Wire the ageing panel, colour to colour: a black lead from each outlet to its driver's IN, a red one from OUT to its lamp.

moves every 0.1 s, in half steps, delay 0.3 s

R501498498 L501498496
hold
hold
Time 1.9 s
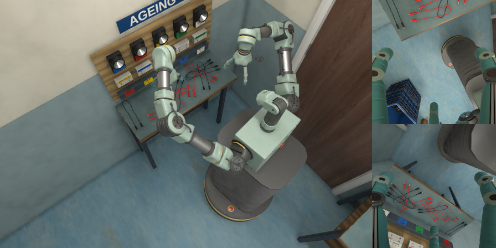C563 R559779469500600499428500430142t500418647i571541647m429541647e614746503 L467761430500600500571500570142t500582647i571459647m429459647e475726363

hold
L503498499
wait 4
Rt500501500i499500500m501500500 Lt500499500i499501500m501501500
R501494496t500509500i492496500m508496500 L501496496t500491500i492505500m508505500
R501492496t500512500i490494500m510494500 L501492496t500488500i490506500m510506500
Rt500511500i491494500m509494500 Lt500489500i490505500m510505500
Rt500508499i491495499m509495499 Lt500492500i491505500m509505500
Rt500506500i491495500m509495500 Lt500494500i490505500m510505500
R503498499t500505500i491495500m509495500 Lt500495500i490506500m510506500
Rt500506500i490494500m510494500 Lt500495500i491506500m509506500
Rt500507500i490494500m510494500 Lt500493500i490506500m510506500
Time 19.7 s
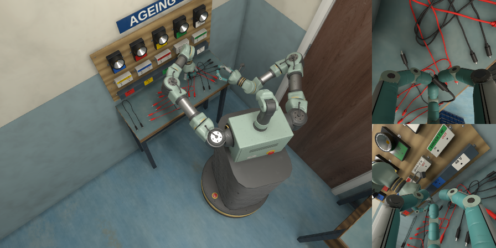C563 R536832512421499561511598515021t500481647i516509646m484509646e639800497 L493847517500600500595500530010t500516632i509493631m491493630e469782451

L564482484500454500500t500495497i497503497m503503497
L537492489500474500500t500496497i498503498m502503498
Lt500496498
L506498495i498503499
hold
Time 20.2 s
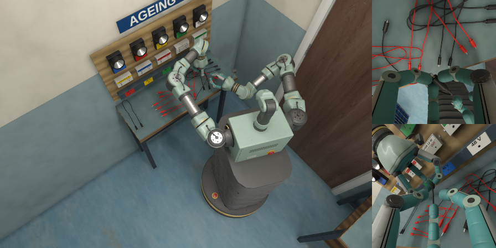C563 R528836505417499555513597521021t500481647i516509646m484509646e632802498 L510838514500600500567500574009t500516633i509493631m492493631e474778453

hold
hold
hold
hold
hold
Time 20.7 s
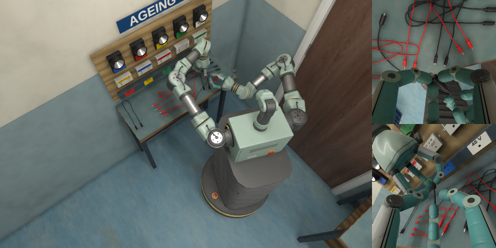C563 R528836505417499555513597521021t500481647i516509646m484509646e632802498 L512838514500600500565500576009t500516633i509493631m492493631e474778453

hold
B497508504
B491521512
R497496495 B484535520
B481542524
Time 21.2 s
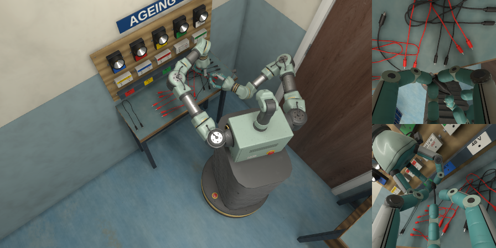C563 R528836505417499555513597521021t500481647i516509646m484509646e632802498 L512838514500600500565500576009t500516633i509493631m492493631e475778453

B482540523
B487529516
hold
hold
hold
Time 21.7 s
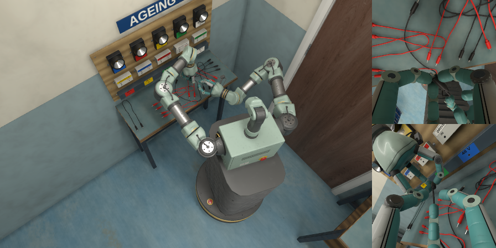C563 R504836488413500549512597522021t500481647i516509646m484509646e608802489 L486838496501600501559499581009t500516633i509493631m492493631e454778433

hold
hold
hold
hold
R503498499
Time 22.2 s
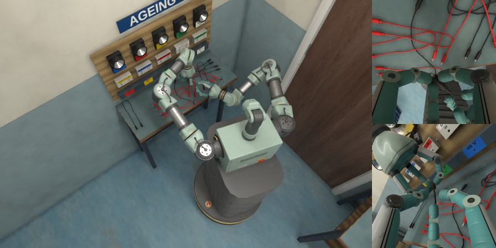C563 R505837489413499549511597521021t500481647i516509646m484509646e608802489 L488838497499600500559501581009t500516633i509493631m492493631e454778433

hold
hold
hold
hold
R491496503503502499500
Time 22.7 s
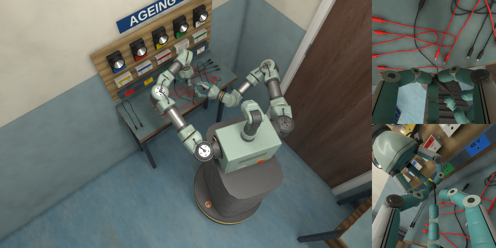C563 R504836488413499549511597521021t500481647i516509646m484509646e608802488 L486838495500600500559500581009t500516633i509493631m492493631e454779433

R481496509504502495500
R465494518505504491500 Lt500495497i498502499
R455494524507506490500
R455494524505506491500
R460496521504504495500t500504500i497498500m503498500
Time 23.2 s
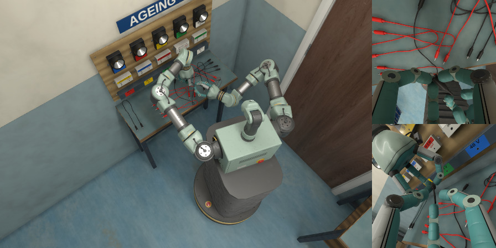C563 R502836489413500550513597522022t500481647i516509646m484509646e605801488 L486838496500600500559500581009t500516633i509493632m492494631e454778433

R470496516t500505500i496498500m504498500
R478496510t500505500
R488496505t500505500i496498500m504498500
Rt500505500i496498500m504498500
Rt500501500i496498500m504498500
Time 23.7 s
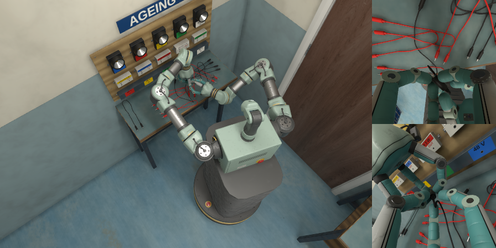C563 R493836494415503552518595525016t500485647i514508646m486508647e598798487 L486838496500600500559500581009t500516633i509492632m492493631e454778433

Ri501500500m505497500 Li497503498m502504498
Ri501500500m505497500 Lt500495496i496503497m503505497
Rt500503499i498499499m502499499 Lt500494496i496504496
Rt500507497i493496497m506496496
Rt500510495i489494494m510494493 Li496504497
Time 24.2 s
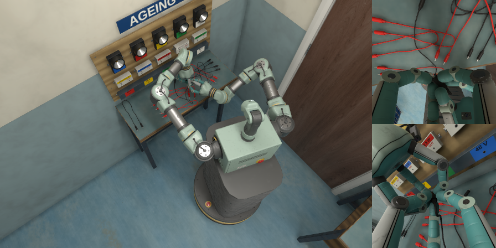C563 R492836494415503552518595525010t500487647i512507647m489506648e598798487 L486838496500600500559500581009t500515633i509492632m492493631e454778433

Rt500511495i488493494m511493493
Ri488493494
Lt500495497i497503498
Lt500496498i498503499m502503498
Lt500499499i499501499m501501499
Lt500501500i501500500m499500500
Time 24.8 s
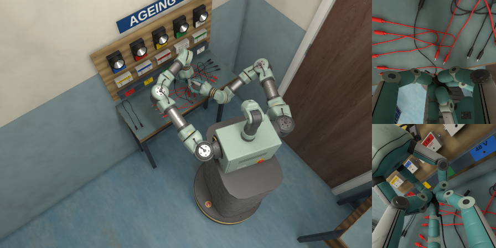C563 R492836494415503552518595525007t500488647i510506646m491506647e598798487 L486838496500600500559500581008t500515632i508493631m492494631e454779433

Lt500502500i502499500m498499500
Lt500503500i503498500m497498500
Lt500504499i504498499m496498500
Lt500508500i508497500m490495501
Lt500508500i508498501m488495502
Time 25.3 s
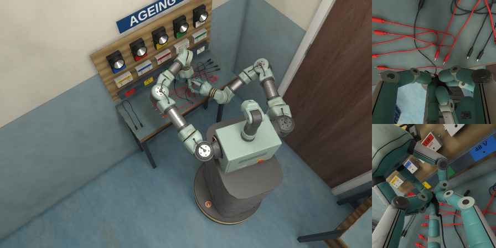C563 R492836494415503552518595525007t500488647i510506647m491506647e598798487 L486838496500600500559500581012t500518632i510491631m491492630e454778433

Lt500507500m489496502
Lt500502500m492498502
Lt500497501m495500502
hold
Lt500497500m499501501
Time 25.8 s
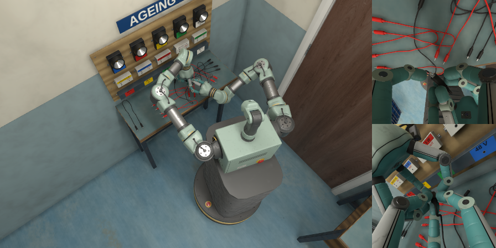C563 R492836494415503552518595525007t500489647i510506647m491506647e597798487 L486838495500600500559500581033t500527632i519489632m478487632e454778433

hold
L501498498m501502501
L496494501
L488488505t500499500m502502500
L482474509
L479458508500502500500m503501499
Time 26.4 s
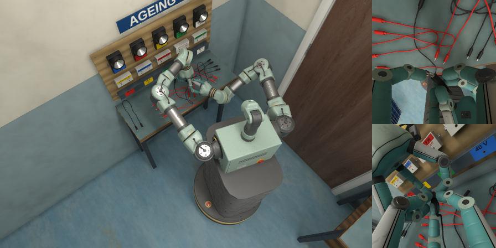C563 R492836494415503552518595525007t500489647i510506647m491506647e597798487 L486838496500600500559500581032t500523633i519489632m477487633e454778433

L475446500501510503500
L466444489503524503500
L443466469506552508500
L416492455508578513500
L393518441509600518500
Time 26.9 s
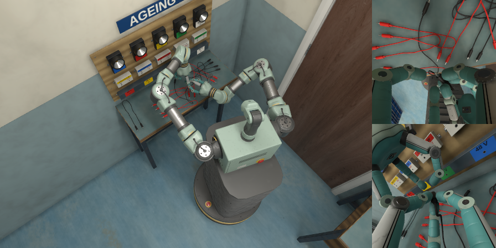C563 R492836494415503552518595525007t500489647i510506647m491506647e597798487 L482831497500600500562500579029t500523633i519489632m479489633e454774431

R499498497 L382530436508610521500
R489492501497504501500 L381538433505614525500
R473484506494510506500 L382544434504614528500
R445470514489520513500e438518489 L388556437501614532500
R418460522484532518500e404526478 L391564441498614533500e459518443
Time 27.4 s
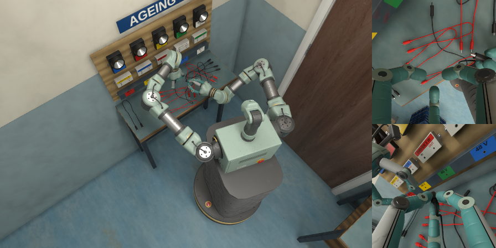C563 R492836494415503552518595525007t500489647i510507647m491506647e597798487 L462832487492599509596506528029t500523633i519489632m480489633e438773414

R390446530480540523500e375530465 L397572442496612534500e449540417
R375444536477546526500e357532449 L404572447494604534500e455550423
R379444544478542524500 L424556455495582528500
R393452548481534521500 L449536469497558522500
R420468555487522515500 L476518484498532514500
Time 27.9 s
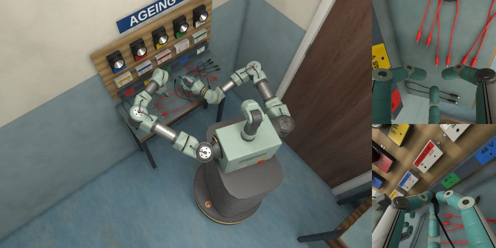C563 R476829499426500567511599512007t500489647i510506647m491506647e577803482 L437845475481596520581527448029t500523633i519489632m480489633e425780394

R441480555493512508500 L494506492
R463490545499506504500
R478492531
R491494514
R499496504
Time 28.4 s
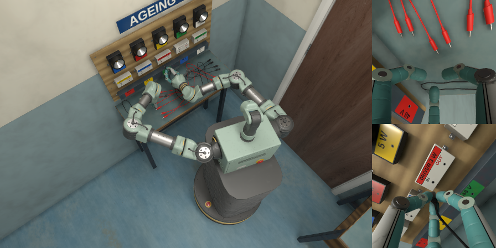C563 R456822511441500581500600500007t500489647i510506647m491506647e558805472 L428852470477594526555534424029t500523633i519489632m480489633e422783388

L503496499
hold
hold
hold
hold
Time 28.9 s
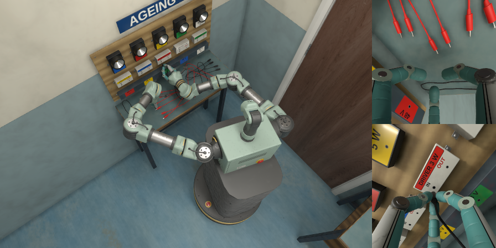C563 R454821514442500581500600501007t500489647i510506647m491506647e557805471 L428852470477594525555534424029t500523633i519489632m480489633e422783388

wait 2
Rt500515492i482489488m517489488
Rt500521487i475485481m525485481
Rt500522486i474485480m525485480
hold
Ri475484481
Rt500521488
hold
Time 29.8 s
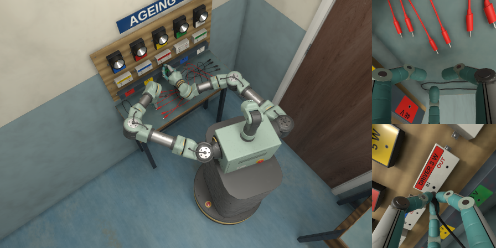C563 R454821514442500581500600501005t500490646i509507646m492506646e557805471 L428852470477594525555534424029t500523633i519489632m480489633e423783388

R503496499500502500500
R499496502498510499500
R496494505498518499500
R493494508498518499500
R493496510 L503496499
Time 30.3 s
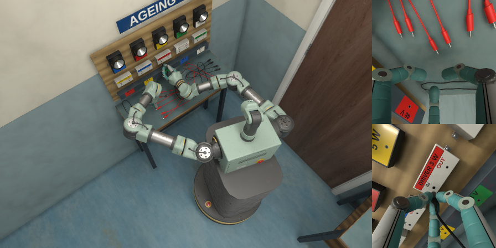C563 R454821514443500582500600500005t500489646i510507646m492506646e556805470 L428852470477594525555534424029t500523633i519489632m480489633e423783388

R494496513
R496498513
R493498517
R490500518
R488500524
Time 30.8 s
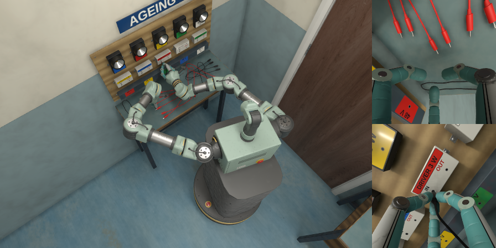C563 R452821517450501586501600499005t500489646i510507646m492506646e551806466 L428852470477594525555534424029t500523633i519489632m480489633e423783388

R488500526
R491500522
R497500518 L501500503
R505498506
R510496495
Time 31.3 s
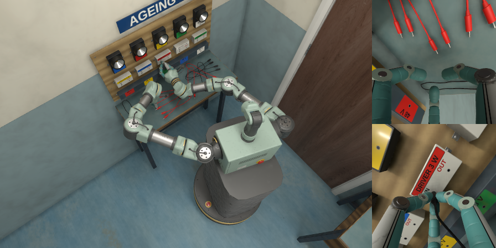C563 R450821519449500586500600500005t500489646i510507646m493505645e549806464 L428852469477594526555534424029t500523633i519489632m480489633e423783388

R511496493
hold
hold
R508494496
hold
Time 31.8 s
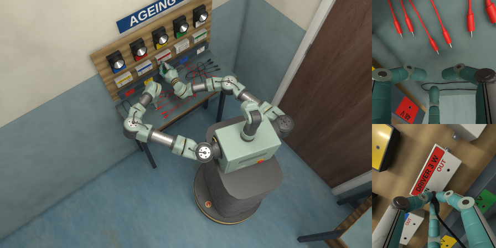C563 R450821519449501586501600500005t500489647i510506646m493505645e550806465 L428853470477594525555534424029t500523633i519489632m480489633e423783389

Rt500517490i480488486m518489487
Rt500506497i493495496m507496496
Rt500499500i501500500m499500500
Rt500498500i502501500m498501500
Rt500497500i502501500m498501500
Rt500496499i503502499m497502499
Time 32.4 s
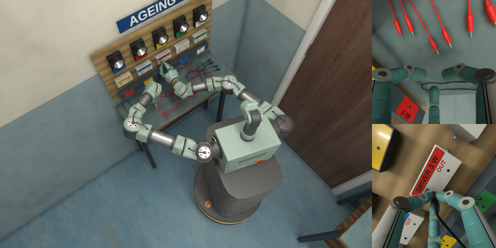C563 R451821518449501586501600499007t500488647i510507647m492506645e550806465 L428852470477594525555534424029t500523633i519489632m480489633e423783388

Rt500496500i503501500m496502500
Rm496502501
Rt500499500m497501501
hold
hold
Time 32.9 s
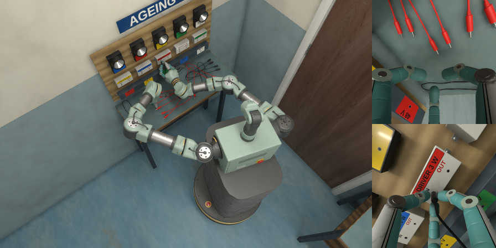C563 R451821518449501586501600500016t500483647i514509646m488508645e550806465 L428852470477594526555534424029t500523633i519489632m480489633e423783388

R509498492
R513498485t500498500i502501500m498501500e501494503
R524498472e511492512
R535496454t500499500e523500520
R551500436500498500500e538510531
R566500424501496498500
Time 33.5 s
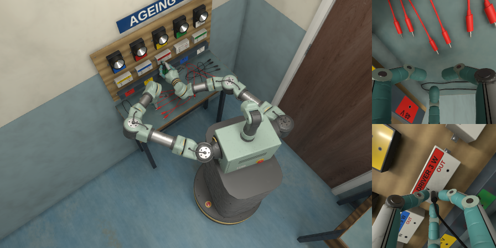C563 R452821517449501586501600499020t500482647i516509647m485509646e551805466 L428852470477594525555534424029t500523633i519489632m480489633e423783388

R583512423503488497500 L512494502
R599526426508480494500 L523498507
R613542439511468491500 L547496517
R625554449514460488500e631500562 L569496526
R631562457517454486500e642486555 L592494535
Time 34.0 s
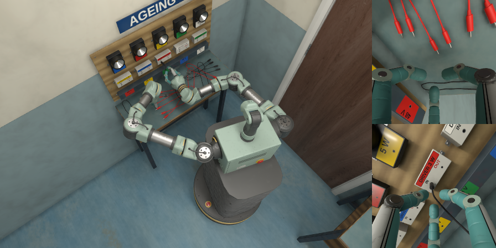C563 R462822505447501585502600500022t500481647i517510647m484510646e560807473 L428852470477594526555534424029t500523633i519489632m480489633e423783388

R631566457517452485500e639478546 L605496539
R621562461517454486500 L604496541
R608558465514460488500 L594500534
R581540475509470490500 L571496527
R556524482507478492500e555480507 L547494517
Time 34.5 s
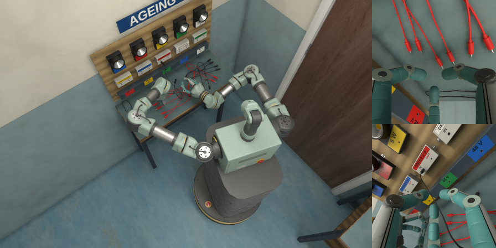C563 R489834492423498564509599513022t500481647i517510647m483510646e593806487 L445851477477594526555534424029t500523633i519489632m480489633e429780402

R529514488e527484502 L525498508
Re508490500
hold
hold
R503496499 L503494499
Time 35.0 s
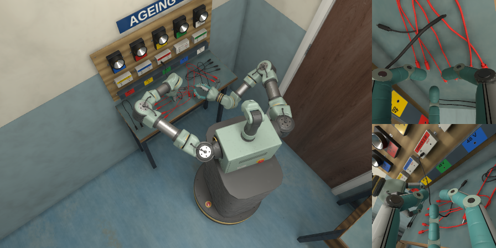C563 R503842487413500549512597521022t500481647i517510647m483510646e605804488 L457852482477594525555534424029t500523633i519489632m480489633e433779410

hold
hold
hold
hold
hold
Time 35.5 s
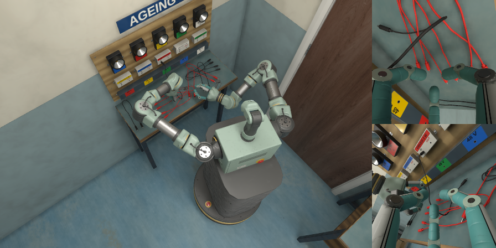C563 R503842487413500549512597521022t500481647i517510647m483510646e605803488 L457852482477594525555534424029t500523633i519489632m480489633e433779410

L503484499
L503468499
L503446499
R504496499 L503434497
L503434497
L503446497
L503468499
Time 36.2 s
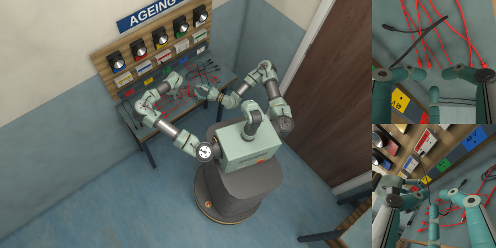C563 R503842488413500549512597521022t500481647i517510647m483510646e605803488 L457846482477594526555534424029t500523633i519489632m480489633e434775408

R501498498
hold
hold
hold
hold
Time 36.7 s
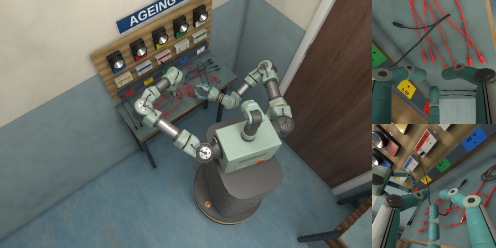C563 R503842488413500549512597521022t500481647i517510647m483510646e605803488 L457838482477594526555534424029t500523633i519489632m480489633e435772407

hold
hold
L501498498
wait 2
B502496497
B509486487
B517472476
B523462467
R513502511499500502500 B524461466
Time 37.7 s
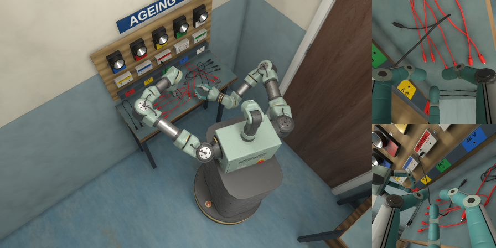C563 R504842488413500549512597521022t500481647i517510647m483510646e605803488 L458838483477594526555534424029t500523633i519489632m480489633e435772408

B520469472
R495494490 B510483485
hold
hold
hold
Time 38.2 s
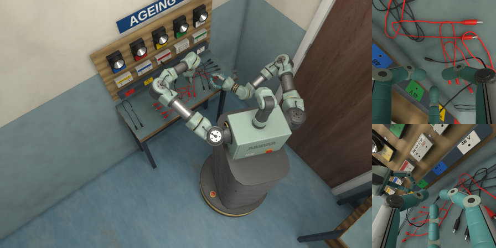C563 R532843511419500558513597519022t500481647i517510647m483510646e632804498 L486839510479594527546534418029t500523633i519489632m480489633e453772436

hold
hold
hold
hold
hold
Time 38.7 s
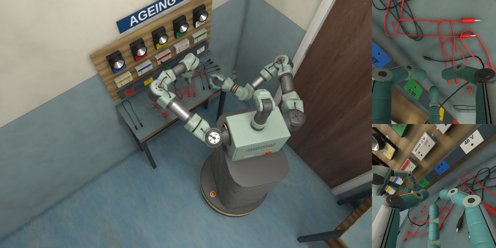C563 R529842508418500558514597520022t500481647i517510647m483510646e631804498 L483839508480594528547534418029t500523633i519489632m480489633e453772436

hold
hold
hold
hold
L497506503498500499500
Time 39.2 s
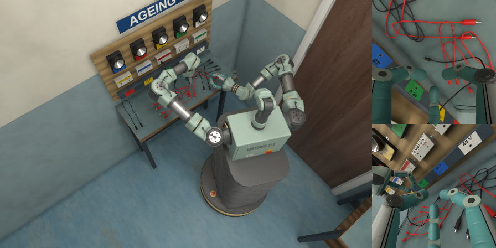C563 R530842508418500558514597520022t500481647i517510647m483510646e631804498 L483838507480594528547534419029t500523633i519489632m480489633e453772436

L491518508496500499500
L481536519493500496500
L474552530492502493500
L468562536490502493500
L468568536490502493500
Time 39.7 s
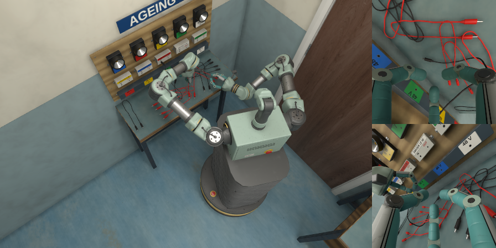C563 R530842508418500558514597520022t500481647i517510647m483510646e631804498 L482841509481595526547532418029t500523633i519489632m480489633e453774437

L468568536490502493500
L468568536490502493500
L468566536490502493500
L468566536490502493500
L470562535491502495500
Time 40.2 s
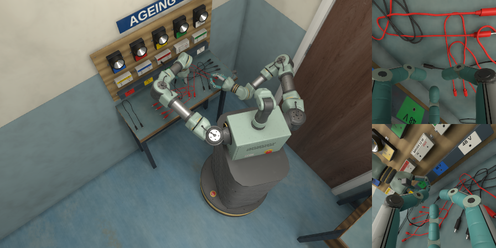C563 R530842508418500558514597520022t500481647i517510647m483510646e631804498 L475856517487597518548522415029t500523633i519489632m480489633e454783443

L473558533493502496500
L479548527
L483540520
L490528512500500500500
L494520506t500496500i497502501m504502500
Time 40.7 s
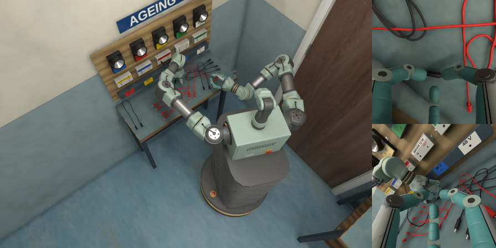C563 R530842508418500558514597520022t500481647i517510647m483510646e631804498 L468870524491599511547514413029t500523633i519489632m480489633e459794450

L499510504i496502501m505502500
L502506501t500496500i496502500m505502500
L503504499t500496500i495503500m505503500
Lt500496500i495503500m505503500
Lt500496500m505503500
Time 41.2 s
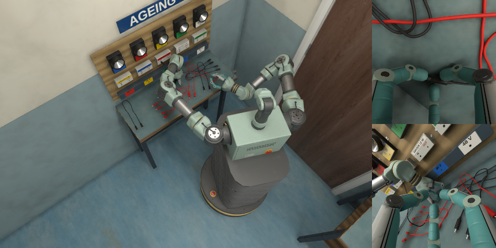C563 R530842508418500558514597520022t500481647i517510647m483510646e631804498 L467875527492599511547514413021t500519633i516491633m484491633e461797452

L501500498t500499500i495503499m501500499
Lt500500499i498501498m503502497
Lt500498498i496502497m506504495
Lt500496498i494502496m509506494
Lt500496498m508505495
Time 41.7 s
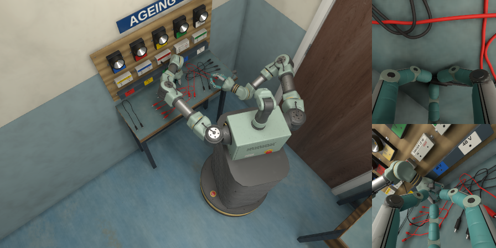C563 R530842508418500558514597520022t500481647i517510647m483510646e631804498 L467876527492599511547514413012t500515632i511494633m487492633e461798452

Lt500496498m508505495
L503498497
R501496498494500505500 L507496492i495500498
R501496498487500508500 L512492483
R501498498473500519500 L522486469
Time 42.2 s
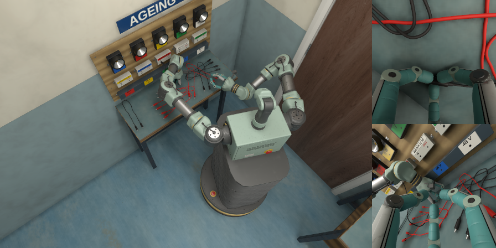C563 R530842508418500558514597520022t500481647i517510647m483510646e631804498 L467876527492599511547514413010t500514631i510496631m488493632e461798452

R499498497462500528500 L532478458500498500500
R499498497454500534500 L543466449501492498500
R499496497452500533500 L555452450499484496500i494499498m507506495
R501498498460498527500e514526496 L564432462498466493500
R501498498473498521500 L574414477497448491500
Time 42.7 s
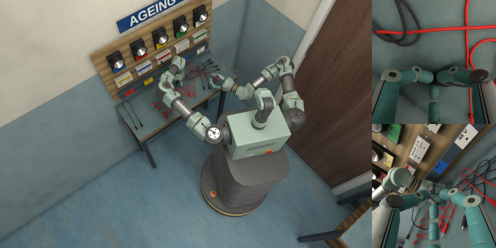C563 R529842508419500558500600500022t500481647i517510647m483510646e634809498 L471873521491599512548514414010t500514632i510496631m488493632e457794448

R502498501486500512500 L583398495497428489500
L594394507495416488500
L607402515495408488500
L617420516493408489500i495497498m508506495
L619444516493414489500
